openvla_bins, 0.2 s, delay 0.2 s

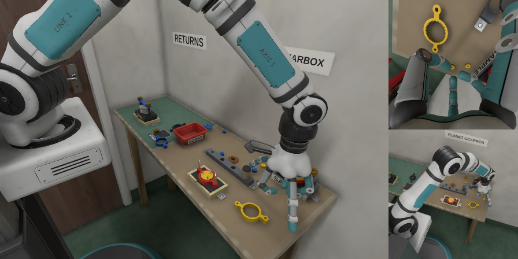R 233 169 568, 1 86 50, 99 -10 14, 23, tips 0 -20 132, 110 -35 132, 11 15 131, -12 16 132, -109 -35 132. Base. Camera 511, -2 -86 -50

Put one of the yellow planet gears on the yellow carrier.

134 136 129 128 131 130 42 128 128 128 129 128 128 128 128 128 128 128 128 127 127 128 128 128 128
